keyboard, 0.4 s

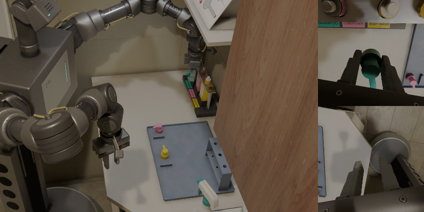R -93 1052 875, 0 100 0, -83 0 -56, 28. L 222 1149 1488, 0 100 0, -2 0 -100, 32. Base. Camera 1327, 4 67 74, 100 -6 0

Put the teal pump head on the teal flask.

L> d34 r29 w93 q4 x10
